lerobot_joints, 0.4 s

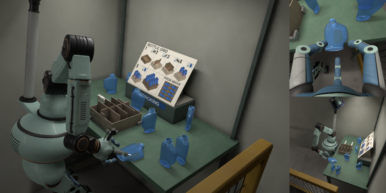R joints 106 44 120 68 69 -36, 54 -408 57, 83 -1 -56, -36 -79 -50, 61, tips 0 -38 147, 33 19 147, -33 19 147. Torso joints 268. Base. Camera -571 -1144 805, 64 63 -43, 73 -68 10
{"j1.pos": 105.9, "j2.pos": 44.3, "j3.pos": 119.7, "j4.pos": 68.3, "j5.pos": 69.0, "j6.pos": -36.0, "grip.pos": 43, "thumb_x.pos": 0.0, "thumb_y.pos": -38.2, "thumb_z.pos": 146.8, "index_x.pos": 33.1, "index_y.pos": 19.4, "index_z.pos": 146.8, "middle_x.pos": -33.5, "middle_y.pos": 19.4, "middle_z.pos": 146.9, "t1.pos": 267.8, "forward.pos": 0.0, "left.pos": 0.0, "turn_left.pos": 0.0}

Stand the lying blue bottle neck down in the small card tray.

{"j1.pos": 110.5, "j2.pos": 63.8, "j3.pos": 111.1, "j4.pos": 70.5, "j5.pos": 91.8, "j6.pos": -47.2, "grip.pos": 43, "thumb_x.pos": 0.0, "thumb_y.pos": -37.5, "thumb_z.pos": 146.7, "index_x.pos": 32.8, "index_y.pos": 19.0, "index_z.pos": 146.7, "middle_x.pos": -32.7, "middle_y.pos": 18.9, "middle_z.pos": 147.1, "t1.pos": 267.8, "forward.pos": 0.0, "left.pos": -0.2, "turn_left.pos": 0.0}
